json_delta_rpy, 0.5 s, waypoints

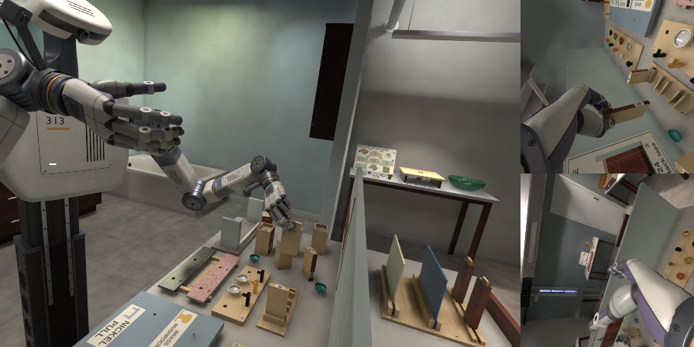R 499 -18 565, 44 89 12, 83 -35 -43, 96, tips 15 -12 123, 21 106 124, 4 106 125, -13 107 122, -28 104 102. L 523 418 239, 74 22 -64, -29 96 -1, 4, tips 15 -38 124, 23 -58 125, 6 -57 125, -10 -43 56, -22 -42 51. Base. Camera 878 -285 579, -55 80 -24, 80 59 11

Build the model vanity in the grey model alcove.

{"right": {"position": {"x": -0.8, "y": 0.1, "z": 0.6}}, "left": {"position": {"x": -107.1, "y": 42.6, "z": 30.6}, "rotation": {"roll": 0.2, "pitch": 0.0, "yaw": -0.3}, "grip": 0.00, "thumb": {"thumb_x": 2.9, "thumb_y": -19.6, "thumb_z": -7.7}, "index": {"index_x": -1.6, "index_y": 9.9, "index_z": -3.9}, "middle": {"middle_x": -0.7, "middle_y": 9.8, "middle_z": -4.6}, "ring": {"ring_x": -0.1, "ring_y": -0.4, "ring_z": -0.3}, "little": {"little_x": 0.4, "little_y": 0.0, "little_z": 0.0}}, "base": {"forward": 0.0, "left": -0.1, "turn_left": 0.0}}
